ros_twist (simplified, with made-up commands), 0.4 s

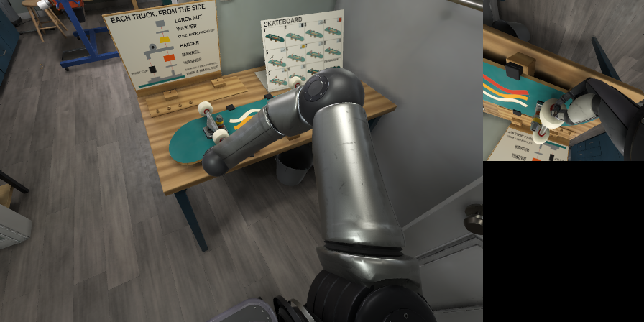R 588 -184 103, 89 -45 -10, 0 21 -98, 2, tips 12 27 105, 14 48 106, 5 37 55, -8 34 50. Base. Head -25 52. Camera 120 -33 635, 56 -26 -79, -42 -91 0

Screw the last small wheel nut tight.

twist: {linear: {x: 0.000, y: -0.001, z: 0.004}, angular: {x: 1.38, y: 0.06, z: -0.01}}
gripper: {position: 0.000}
thumb: {thumb_x: 0.000, thumb_y: 0.000, thumb_z: 0.000}
index: {index_x: 0.000, index_y: 0.000, index_z: 0.000}
middle: {middle_x: 0.000, middle_y: 0.003, middle_z: -0.004}
ring: {ring_x: 0.000, ring_y: 0.001, ring_z: -0.002}
cmd_vel: {linear: {x: 0.000, y: 0.000}, angular: {z: 0.000}}
head: {pan: 0.00, tilt: 0.00}
